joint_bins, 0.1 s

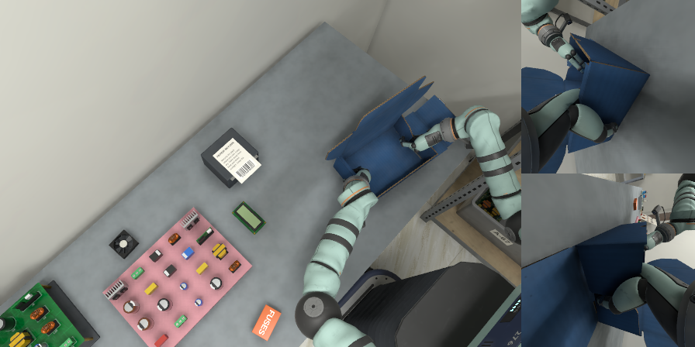R joints 10 13 25 100 86 -102 -79, 458 -335 22, 60 -7 -80, 11 99 0, 0, tips 14 32 104, 17 43 106, 4 43 105. L joints 67 14 -76 73 63 -46 -12, 492 -120 22, 47 5 -88, 6 99 9, 5, tips 12 -33 102, 17 -51 104, 3 -52 104. Torso joints 292. Base. Camera 393 304 1096, 25 -23 -94, -69 -73 0

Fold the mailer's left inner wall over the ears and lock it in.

127 128 127 133 128 127 132 0 128 128 128 128 129 128 128 129 128 128 128 128 129 127 125 132 0 128 128 128 128 128 128 128 128 128 128 128 128 128
